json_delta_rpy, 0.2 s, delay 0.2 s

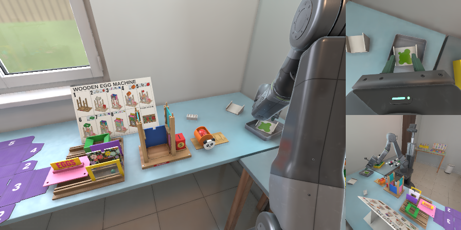R 518 -387 854, 32 -57 -76, -87 -49 0, 45. Base. Camera 21 242 1303, 81 -22 -54, -29 -96 -3

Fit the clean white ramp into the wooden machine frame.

{"arm": {"position": {"x": 43.8, "y": 9.6, "z": -7.2}, "rotation": {"roll": 0.1, "pitch": -0.2, "yaw": -0.2}}}
